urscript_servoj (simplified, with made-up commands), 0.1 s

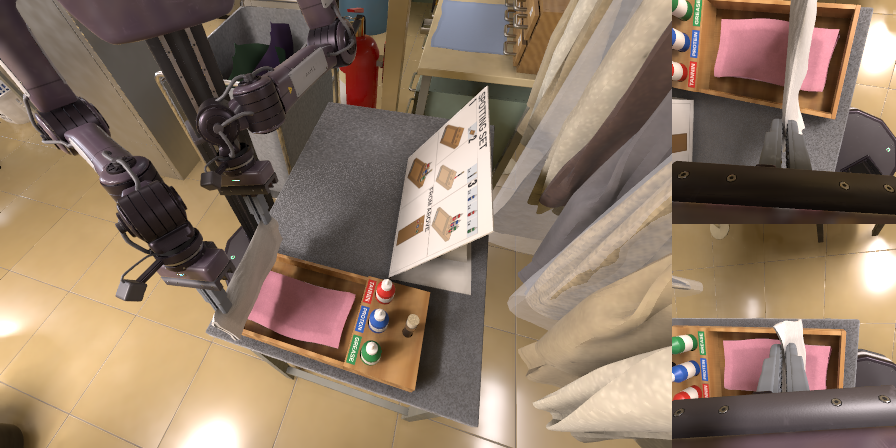R joints 0 6 -19 101 6 -80 57, 505 -137 187, 35 0 -94, -64 -73 -24, 4. L joints 10 17 -52 108 -44 -87 55, 364 -4 187, 34 0 -94, -64 -73 -24, 4. Torso joints 945. Base. Camera 778 -21 701, -51 23 -83, 48 88 -6
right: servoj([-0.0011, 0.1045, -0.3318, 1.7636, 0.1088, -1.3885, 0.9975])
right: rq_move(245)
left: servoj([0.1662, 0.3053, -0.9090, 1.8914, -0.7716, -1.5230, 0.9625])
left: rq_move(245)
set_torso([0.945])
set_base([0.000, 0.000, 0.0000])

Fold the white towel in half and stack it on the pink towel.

right: servoj([0.0008, 0.1067, -0.3354, 1.7624, 0.1121, -1.3892, 1.0010])
right: rq_move(255)
left: servoj([0.1653, 0.3059, -0.9075, 1.8922, -0.7733, -1.5218, 0.9603])
left: rq_move(255)
set_base([0.001, 0.000, -0.0358])
